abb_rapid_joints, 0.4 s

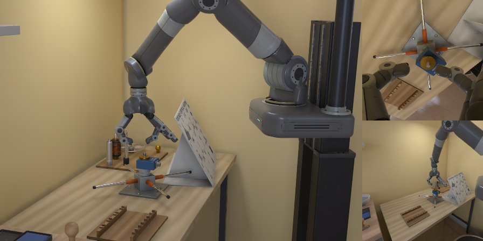R joints -26 46 -49 111 33 55 101, 552 -110 177, -1 1 -100, -97 -24 1, 46, tips 0 -36 158, 30 122 160, 0 33 160, -30 125 157. Torso joints 788. Base. Camera 546 1617 656, -8 -97 -22, -100 8 2
MoveAbsJ [-25.8,45.8,-48.8,110.7,32.9,55.2,101.4], vmax, fine, tool0;
g_MoveTo 45.9;
Set_thumb [0.0,-35.7,157.7];
Set_index [30.3,121.5,159.9];
Set_middle [0.0,33.4,160.3];
Set_ring [-30.3,124.8,156.7];
Set_torso [788.3];
Set_base [0.0,0.0,0.0];

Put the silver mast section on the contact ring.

MoveAbsJ [-15.5,55.0,-52.7,96.3,33.2,66.5,113.8], vmax, fine, tool0;
g_MoveTo 35.6;
Set_thumb [0.0,-29.5,157.2];
Set_index [30.3,123.3,158.1];
Set_middle [0.0,27.1,158.8];
Set_ring [-30.3,123.2,158.5];
